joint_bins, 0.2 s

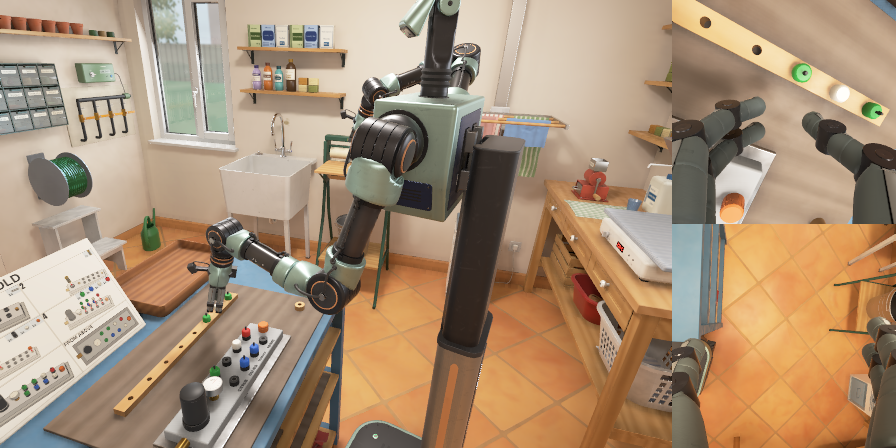R joints 1 119 137 -95 60 -59, 432 -369 444, 41 -15 -90, 32 -90 29, 126, tips 0 -75 146, 12 74 147, -12 74 147. L joints 9 5 96 6 -89 127, 522 264 111, 26 -2 -96, 57 -80 17, 29, tips 0 24 145, 12 -23 146, -12 -23 146. Torso joints 907. Base. Camera -192 910 745, 43 -81 -39, -88 -48 3

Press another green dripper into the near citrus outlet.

131 123 130 126 134 128 255 128 128 128 128 128 128 128 128 128 161 123 79 122 119 144 61 128 128 128 128 128 128 128 128 128 128 128 128 128
